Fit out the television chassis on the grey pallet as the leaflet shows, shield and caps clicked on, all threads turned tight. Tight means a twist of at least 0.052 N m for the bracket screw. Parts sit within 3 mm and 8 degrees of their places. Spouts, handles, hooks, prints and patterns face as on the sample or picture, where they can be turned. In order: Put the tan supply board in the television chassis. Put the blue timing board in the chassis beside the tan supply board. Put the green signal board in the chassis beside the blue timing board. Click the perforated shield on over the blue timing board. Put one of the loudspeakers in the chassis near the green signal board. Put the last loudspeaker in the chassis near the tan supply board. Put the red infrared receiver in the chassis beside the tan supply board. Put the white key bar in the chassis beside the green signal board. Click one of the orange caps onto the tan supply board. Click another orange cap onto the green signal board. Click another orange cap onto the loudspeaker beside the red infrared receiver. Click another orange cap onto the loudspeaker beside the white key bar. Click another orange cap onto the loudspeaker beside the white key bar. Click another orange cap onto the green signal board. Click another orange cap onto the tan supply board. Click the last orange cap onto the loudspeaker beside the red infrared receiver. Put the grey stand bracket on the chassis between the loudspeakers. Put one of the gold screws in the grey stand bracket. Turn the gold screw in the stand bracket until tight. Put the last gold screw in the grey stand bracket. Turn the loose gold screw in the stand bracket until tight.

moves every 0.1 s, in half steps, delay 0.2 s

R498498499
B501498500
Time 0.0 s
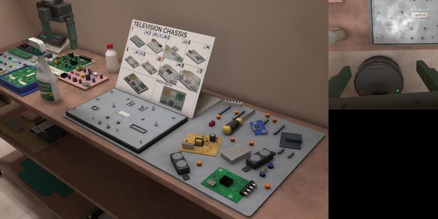C530 R412599522500600500578500437110e342512470

B503492499
B506483498
B510475498
B513467497
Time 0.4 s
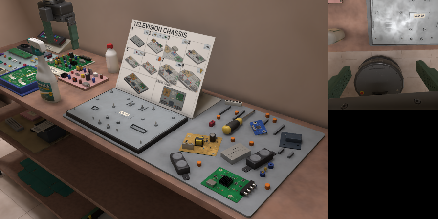C530 R413599522500600500578500437110e343512470

B516461496
B518455495
B520449495
B522444495
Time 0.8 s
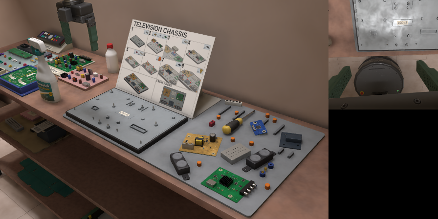C530 R431599515500600500577500436110e358512465

B523441494
B524439494
B525437494
B525436494
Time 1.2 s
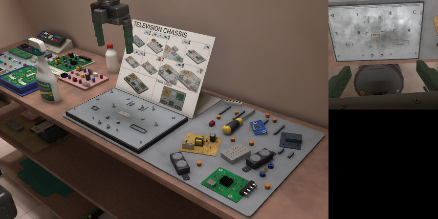C530 R459599505500600500576500435110e383512456

B525437494
B524438494
B523441494
B521445494
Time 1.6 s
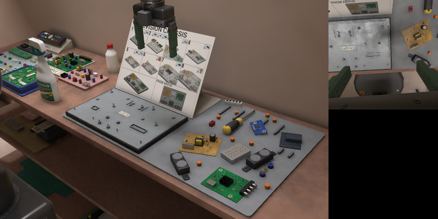C530 R486599494500600500575500433110e413512445

B520450495
B518455496
B515461496
B512468497
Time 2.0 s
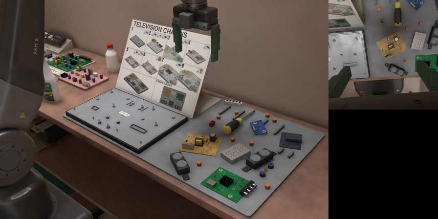C530 R515599481500600500573500432110e438512435

B510476498
B507484499
B503492499
hold
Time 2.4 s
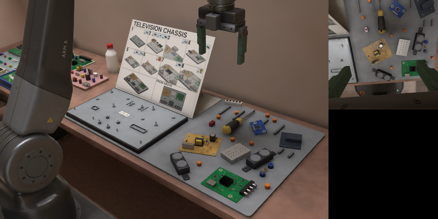C530 R529599475500600500573500431110e453511428

R496498499
hold
hold
hold
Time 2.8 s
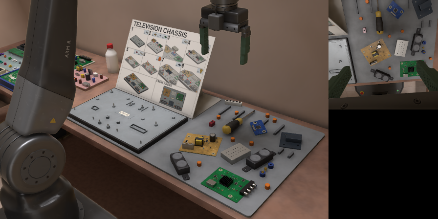C530 R529599474500600500573500431110e455511428

hold
R492514498500496500460
R487534496500490500460
R477556495500484500460
R469576492500478500500
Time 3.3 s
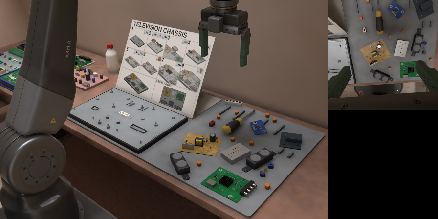C530 R529602474500600500574500433110e455512428

R463596490500474500460
R459610489500474500460
R457614490501474498467
R459610491501474498500
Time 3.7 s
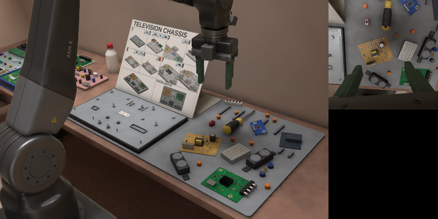C530 R522621473500600500585500447068e456513430

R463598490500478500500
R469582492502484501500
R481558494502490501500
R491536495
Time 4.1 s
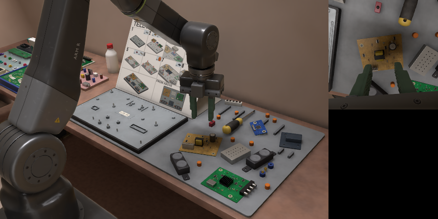C530 R514644471500600500593500463037e460517437

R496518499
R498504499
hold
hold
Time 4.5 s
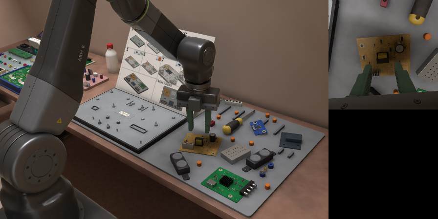C530 R512652471500600500594500466037e463520441

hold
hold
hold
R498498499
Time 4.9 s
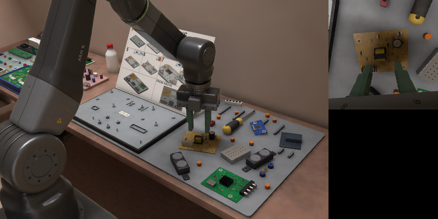C530 R512652470500600500594500465037e463520441

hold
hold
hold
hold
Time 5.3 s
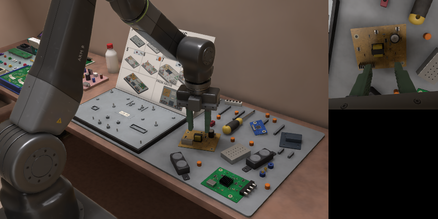C530 R512651471500600500594500465037e463520441

hold
R498506514
R497516528
R498532531
R497544522
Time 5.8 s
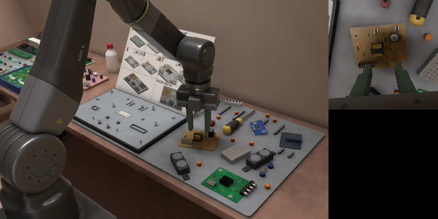C530 R512652472500600500594500465037e463521442

R499538510
R499524502500500500482
R498512499
hold
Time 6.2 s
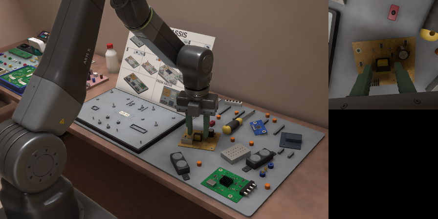C530 R512660477500600500594500466037e466526448

hold
hold
hold
R499496497
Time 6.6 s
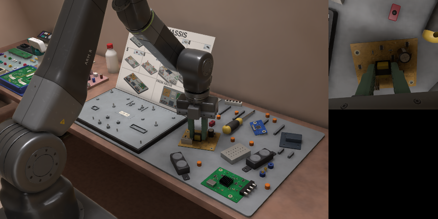C530 R511662477500600500594500466024e467527449

R499480497501500498494
R497464501
R483456513500494500500
R467456530500484500500
R456466540500466500500
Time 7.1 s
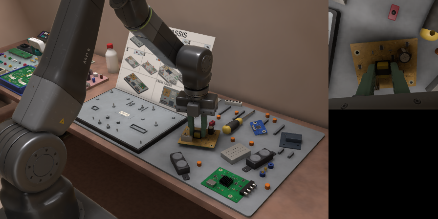C530 R511658477500600500594500465024e465525447

R450482545500450500500
R447490548500440500500
R447492548500436500500
R447494546500434500500
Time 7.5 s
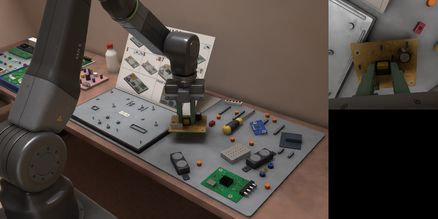C530 R503652485500600500599500489024e457521448

R446496546502434501500
R445496548501434503500
R447494548500436500500
R447494546500436500500
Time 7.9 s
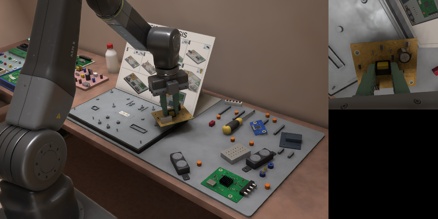C530 R491651496500600500592500539024e450521452

R447494546500434500500
R447496546500434500500
R447496548502436501500
R447496546502436501500
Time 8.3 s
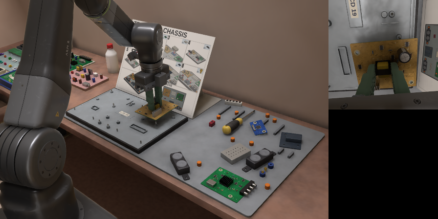C530 R480650505500600500567500575024e443522457

R447494546500434500500
R447494546500434500500
R447494548502436501500
R447496546502436501500
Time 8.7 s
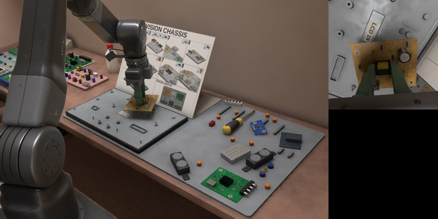C530 R469650516500600500522500598024e436524461

R447494546500434500500
R447494546500434500500
R447496546499436502500
R449498547501446503500
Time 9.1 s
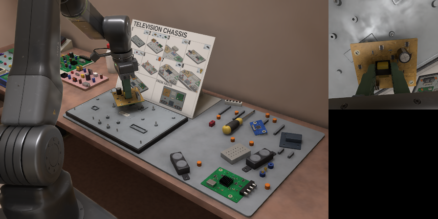C530 R455649529501600500466500594024e430527466

R451500543502458501500
R463506530500476500500
R480512517500492500500
R492508506502498501500
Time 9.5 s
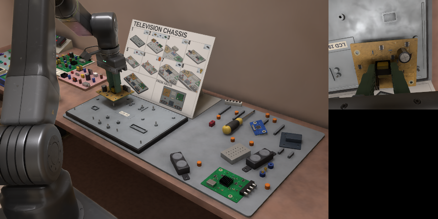C530 R444649539500600500431500572024e424531471

R498500499
hold
hold
hold
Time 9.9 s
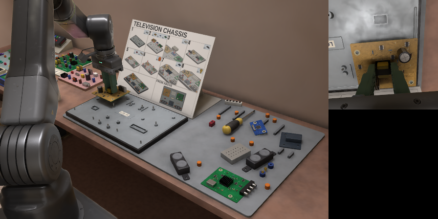C530 R441651542500600500428500569024e423533473

hold
R501496496
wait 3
R501500498
R499504496
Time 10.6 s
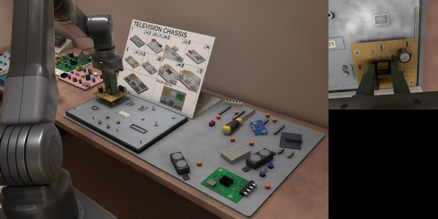C530 R441651542500600500428500569024e423533473

R499508496
R499508496
R501508498
R501508498
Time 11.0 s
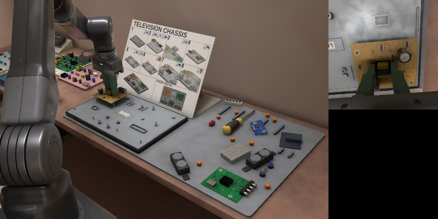C530 R441653541500600500428500569024e423534473

R501508498
R499506497
R499506497
R501506498
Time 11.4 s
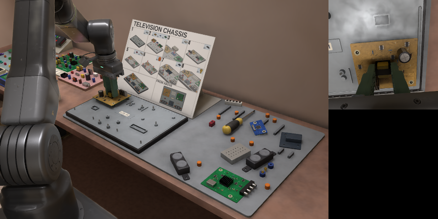C530 R441655541500600500428500569024e423535474

R501504498
R501500498
hold
hold
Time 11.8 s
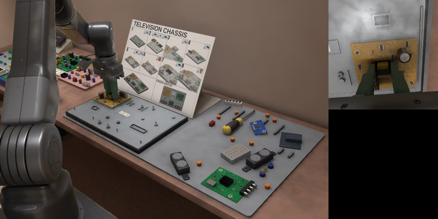C530 R441657541500600500428500569024e423536475

R501500498500500500510
R501500498500500500507
hold
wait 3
R499492497
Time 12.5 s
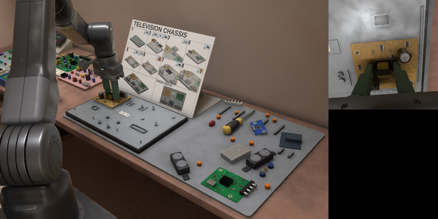C530 R441657541500600500428500569031e423536475

R499476497
R506462494
R528456478499508502500
R555460461501520503518
